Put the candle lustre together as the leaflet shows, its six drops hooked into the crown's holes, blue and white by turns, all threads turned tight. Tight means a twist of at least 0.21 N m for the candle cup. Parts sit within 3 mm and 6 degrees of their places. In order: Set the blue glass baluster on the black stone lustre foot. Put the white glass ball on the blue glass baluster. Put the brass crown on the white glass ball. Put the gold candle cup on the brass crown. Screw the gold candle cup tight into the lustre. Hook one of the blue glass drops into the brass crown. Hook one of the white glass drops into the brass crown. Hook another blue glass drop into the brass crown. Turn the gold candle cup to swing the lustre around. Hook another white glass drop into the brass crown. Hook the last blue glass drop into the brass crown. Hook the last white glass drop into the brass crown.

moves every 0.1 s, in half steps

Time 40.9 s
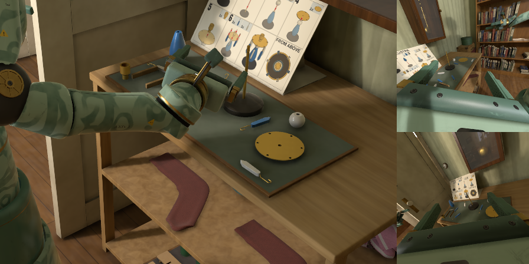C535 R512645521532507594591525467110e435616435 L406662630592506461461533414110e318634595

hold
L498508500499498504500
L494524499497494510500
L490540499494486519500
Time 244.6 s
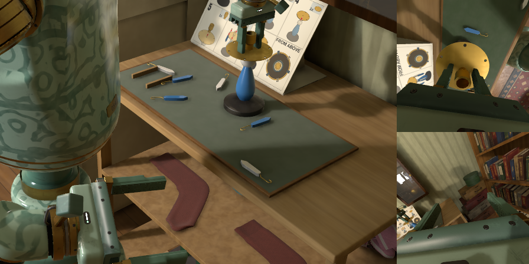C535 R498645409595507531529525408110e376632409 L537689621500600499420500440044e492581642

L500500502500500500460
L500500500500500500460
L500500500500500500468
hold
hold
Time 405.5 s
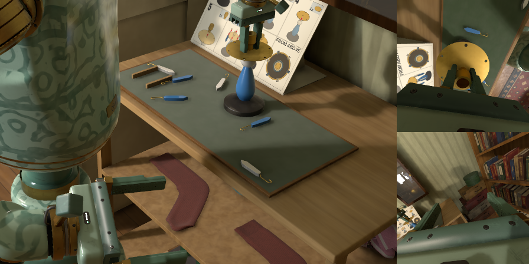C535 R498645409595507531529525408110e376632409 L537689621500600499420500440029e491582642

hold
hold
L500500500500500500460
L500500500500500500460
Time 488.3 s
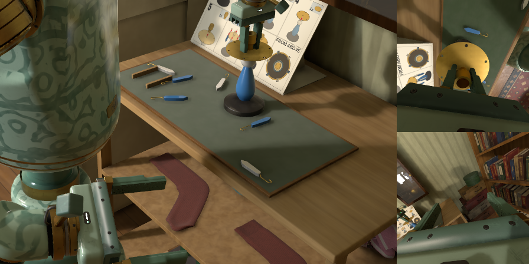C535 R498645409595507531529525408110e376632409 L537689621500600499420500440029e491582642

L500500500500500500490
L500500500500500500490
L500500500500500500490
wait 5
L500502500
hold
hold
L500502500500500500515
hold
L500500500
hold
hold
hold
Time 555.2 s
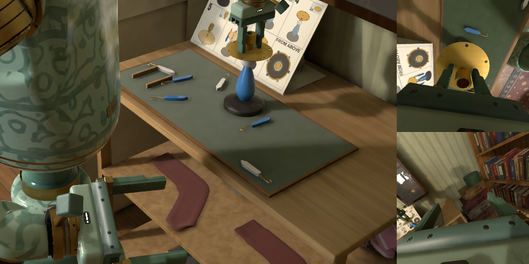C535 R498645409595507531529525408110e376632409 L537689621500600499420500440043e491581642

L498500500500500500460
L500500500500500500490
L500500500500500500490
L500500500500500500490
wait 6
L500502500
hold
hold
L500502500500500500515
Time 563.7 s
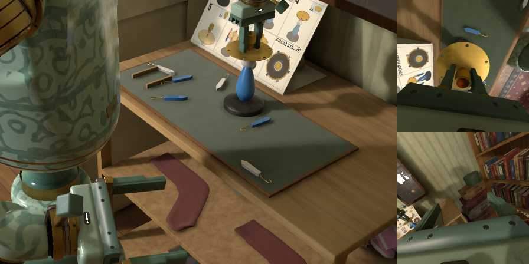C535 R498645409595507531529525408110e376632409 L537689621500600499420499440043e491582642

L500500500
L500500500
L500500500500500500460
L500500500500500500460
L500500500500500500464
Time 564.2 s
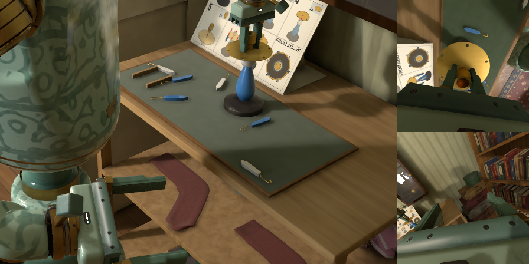C535 R498645409595507531529525408110e376632409 L537689621500600499420499440029e491581642

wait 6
L500502500
hold
hold
L500502500500500500515
hold
L500500500
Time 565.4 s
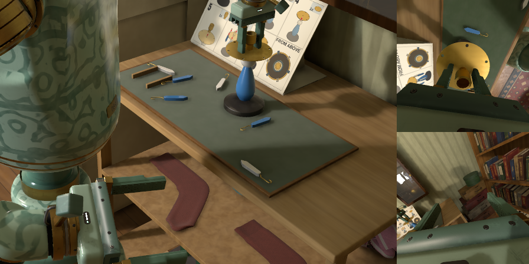C535 R498645409595507531529525408110e376632409 L537689621500600499420500440044e492581642

hold
L500500500500500500460
L500500500500500500460
L498500500500500500461
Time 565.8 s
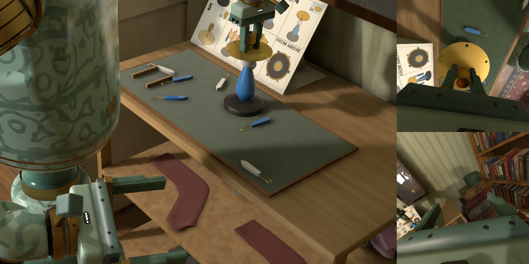C535 R498645409595507531529525408110e376632409 L537689621500600499420500440029e492581642

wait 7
L500502500
hold
hold
hold
L500502500500500500515
hold
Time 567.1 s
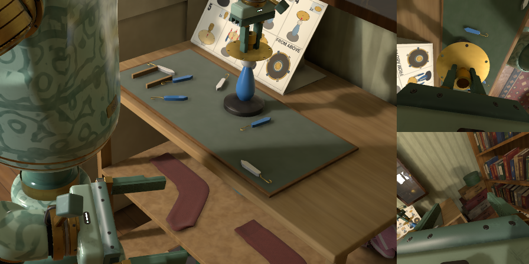C535 R498645409595507531529525408110e376632409 L537689621500600499420500440040e492581642

L498500500
hold
L500500500500500500460
L500500500500500500460
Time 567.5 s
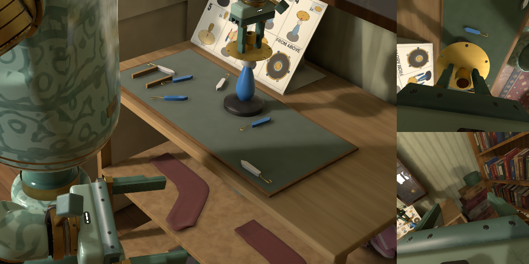C535 R498645409595507531529525408110e376632409 L537689621500600499420500440039e492581642

L500500500500500500461
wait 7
L500502500
hold
hold
L500502500500500500515
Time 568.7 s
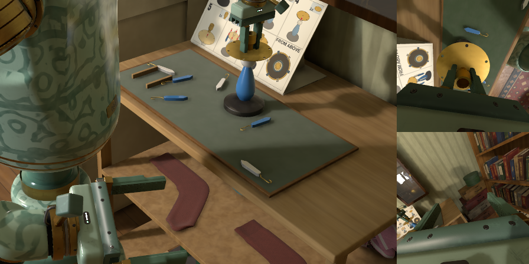C535 R498645409595507531529525408110e376632409 L537689621500600499420500440029e492581642

hold
L500500500
hold
L498500500498500500460
L498500500500500500460
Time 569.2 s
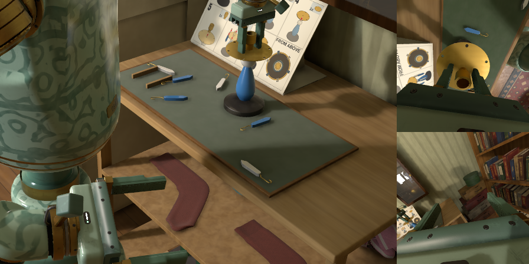C535 R498645409595507531529525408110e376632409 L537689621500600499420499440036e492581642

L498500500500500500464
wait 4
L500502500
hold
hold
hold
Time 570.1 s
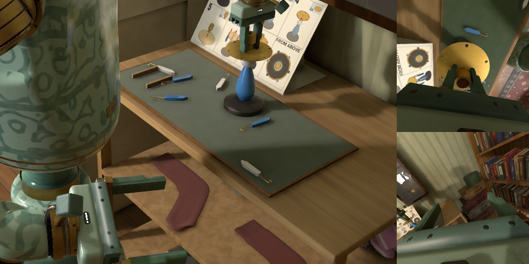C535 R498645409595507531529525408110e376632409 L537689621500600499420499440029e492581642

L500502500500500500515
L500500500
hold
hold
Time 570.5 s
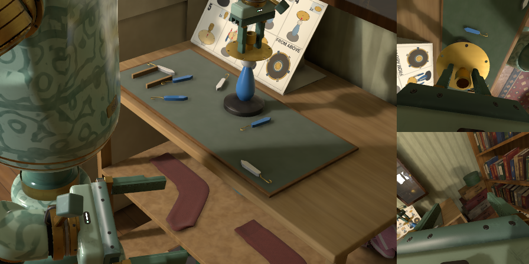C535 R498645409595507531529525408110e376632409 L537689621500600499420499440044e492581642

L500500500500500498460
L500500500500500498460
L500500500500500500460
L498500500500500500490
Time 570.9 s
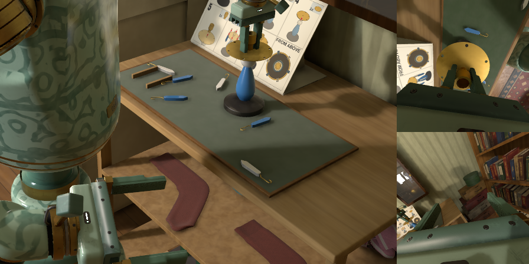C535 R498645409595507531529525408110e376632409 L537689621500600499420500440029e492581642

L498500500500500500490
L500500500500500500490
hold
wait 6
L498502500500500500515
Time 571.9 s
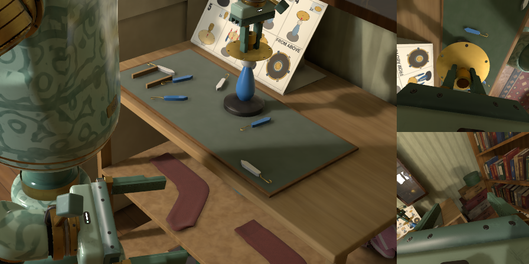C535 R498645409595507531529525408110e376632409 L537689621500600499420500440029e492581642

L498500500
hold
hold
L500500502500500500460
L500500502500500500460
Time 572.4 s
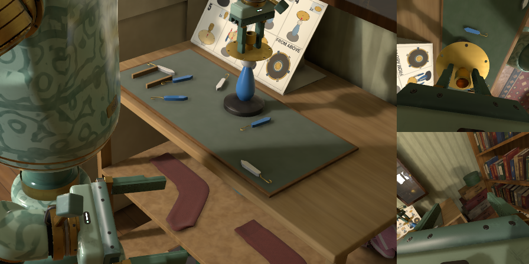C535 R498645409595507531529525408110e376632409 L537689621500600499420500440044e491581642

L500500500500500500460
hold
hold
L500500500500500500470
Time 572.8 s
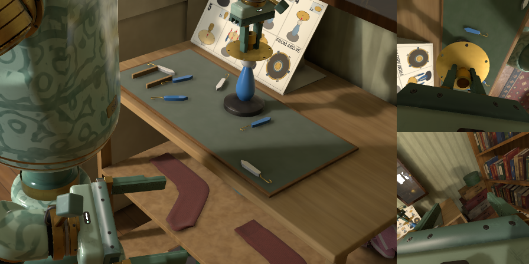C535 R498645409595507531529525408110e376632409 L537689621500600499420500440029e491581642

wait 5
L500502500
hold
hold
hold
L500502500500500500515
L500500500
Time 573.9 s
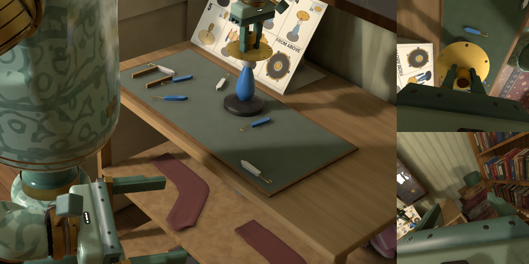C535 R498645409595507531529525408110e376632409 L537689621500600499420500440042e492581642

hold
hold
L500500500500500500460
L500500500500500500460
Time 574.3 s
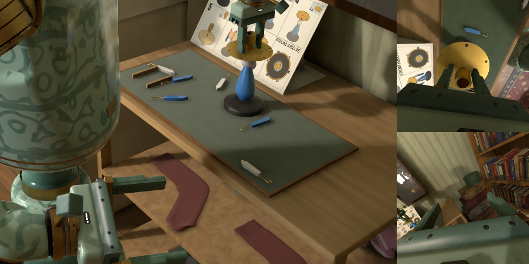C535 R498645409595507531529525408110e376632409 L537689621500600499420500440030e492581642

L500500500500500500470
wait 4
L500502500
hold
hold
L500502500500500500515
hold
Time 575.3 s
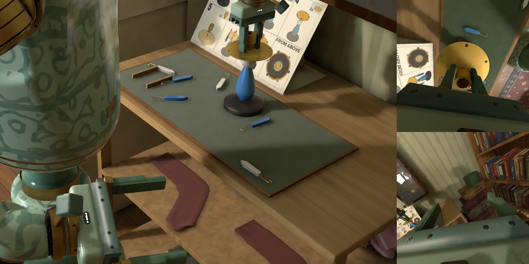C535 R498645409595507531529525408110e376632409 L537689621500600499420500440043e492581642

L500500500
hold
hold
L498500500500500500460
L500500500500500500460
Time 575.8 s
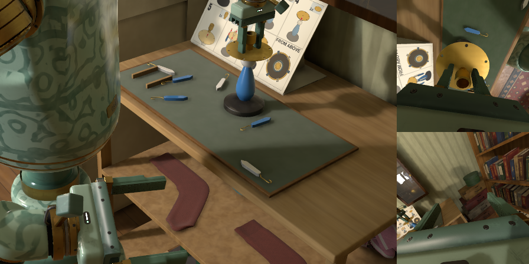C535 R498645409595507531529525408110e376632409 L537689621500600499420500440029e492581642

L500500500500500500460
L500500500500500500490
L500500500500500500490
L500500500500500500490
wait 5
L500502500
hold
hold
L500502500500500500515
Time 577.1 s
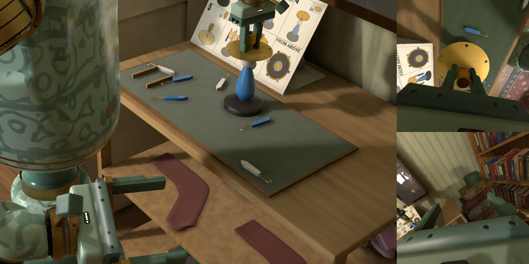C535 R498645409595507531529525408110e376632409 L537689621500600499420500440029e492581642

hold
L498500500
hold
hold
hold
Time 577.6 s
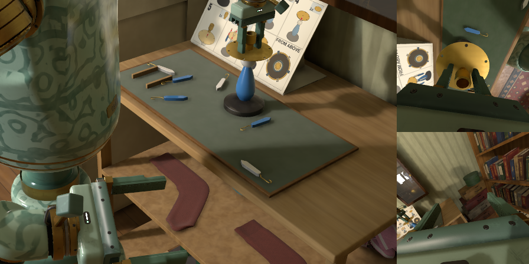C535 R498645409595507531529525408110e376632409 L537689621500600499420500440044e492581642

L500500500500500500460
L500500500500500500460
L500500502500500500467
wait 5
L500502500
hold
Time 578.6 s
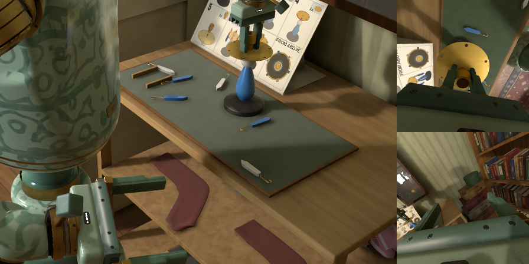C535 R498645409595507531529525408110e376632409 L537689621500600499420500440029e492581642

hold
L500502500500500500515
hold
L500500502
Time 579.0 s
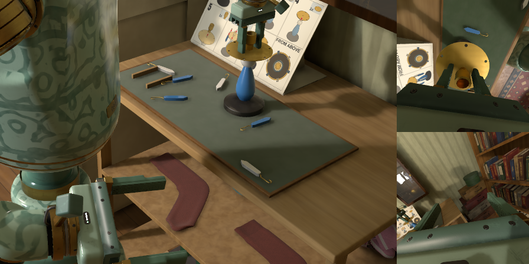C535 R498645409595507531529525408110e376632409 L537689621500600499420500440044e492581642

hold
hold
L498500500500500498460
L500500500500500498460
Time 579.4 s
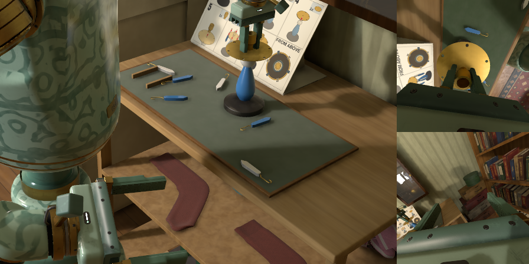C535 R498645409595507531529525408110e376632409 L537689622501600499420500440029e492581642

L500500500498500500470
L500500500
L500500500500500500500
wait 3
L500502500
hold
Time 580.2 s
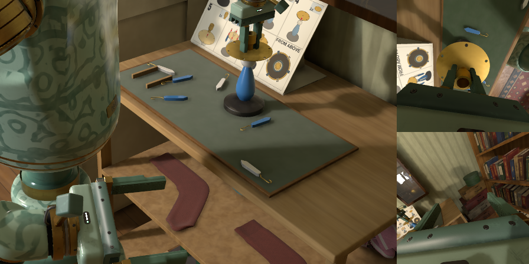C535 R498645409595507531529525408110e376632409 L537689622500600499420500440029e491581642

hold
L500502500500500500515
hold
L500500500
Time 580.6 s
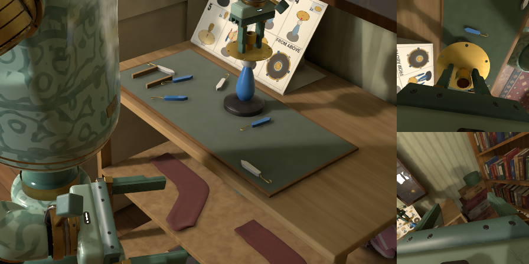C535 R498645409595507531529525408110e376632409 L537689621500600499420500440044e492581642

hold
hold
L498500500500500500460
L498500500500500500460
L500500500500500500471
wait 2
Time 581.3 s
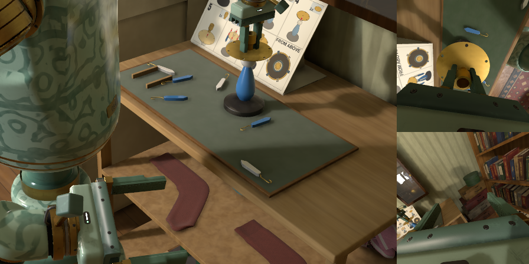C535 R498645409595507531529525408110e376632409 L537689621500600499420500440029e492581642

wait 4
L500502500
hold
hold
L500502500500500500515
hold
L500500500
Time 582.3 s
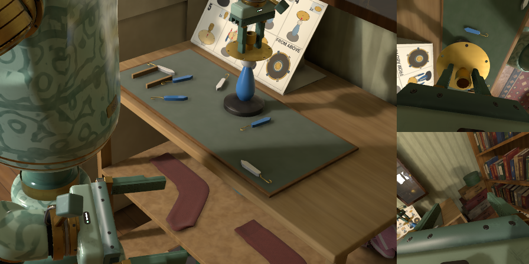C535 R498645409595507531529525408110e376632409 L537689621500600499420500440044e492581642

hold
L500500500500500500460
L500500500500500500460
L500500500500500500460
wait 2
L500500500500500500471
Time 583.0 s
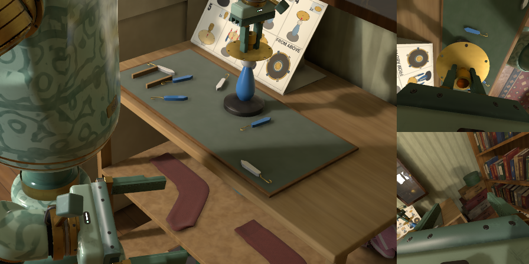C535 R498645409595507531529525408110e376632409 L537689621500600499420500440029e492581642

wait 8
L500502500
hold
hold
L500502500500500500515
hold
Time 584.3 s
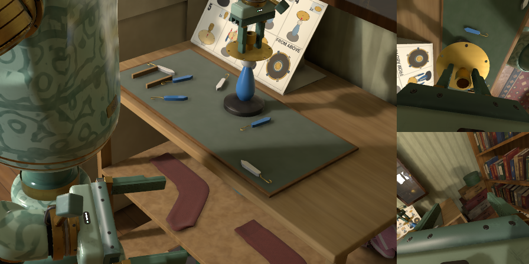C535 R498645409595507531529525408110e376632409 L537689621500600499420500440044e492581642

L498500500
hold
hold
hold
L500500500500500500460
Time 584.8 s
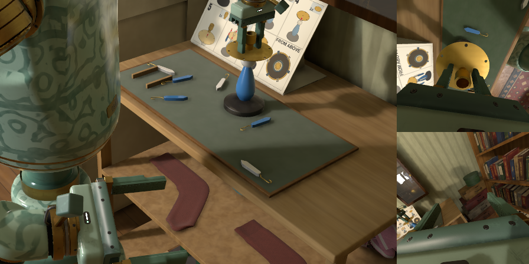C535 R498645409595507531529525408110e376632409 L537689621500600499420500440044e492581642

L500500500500500500460
L500500500500500500461
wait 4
L500502500
hold
hold
hold
L500502500500500500515
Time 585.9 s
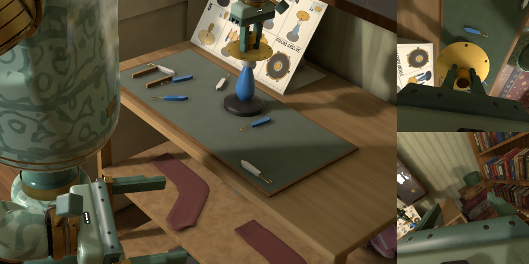C535 R498645409595507531529525408110e376632409 L537689621500600499420500440029e492581642

L500500500
hold
hold
L500500502500500498460
